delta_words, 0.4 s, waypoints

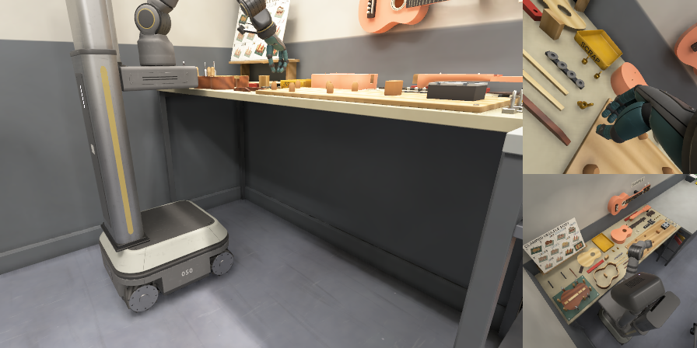R 52 1 1109, 0 100 0, 78 0 62, 13, tips 13 27 104, 17 52 105, 3 53 105. Base. Camera 877, 0 32 95, 100 1 0

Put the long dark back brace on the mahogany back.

R left 2 up 1 away 1 tipaway 0 open 1t500500500i500500500m500500500 B471577501
